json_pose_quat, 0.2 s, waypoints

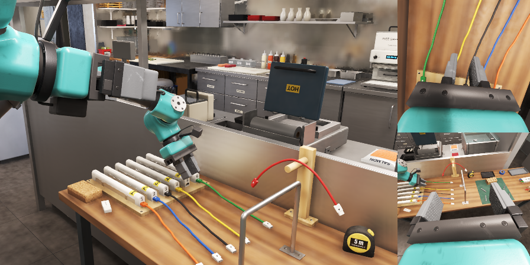R 343 -244 1321, 97 -6 -26, -2 -99 15, 94. L 738 97 970, 17 -55 -82, -99 -11 -13, 26. Camera 103 -666 1404, 63 72 -30, 75 -66 1
{"right": {"position": [0.343, -0.244, 1.321], "rotation": [0.066, 0.791, 0.040, 0.606], "gripper": 0.094}, "left": {"position": [0.738, 0.097, 0.970], "rotation": [0.151, 0.695, -0.652, 0.263], "gripper": 0.026}}

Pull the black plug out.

{"left": {"position": [0.723, 0.139, 0.946], "rotation": [0.183, 0.700, -0.650, 0.233]}}
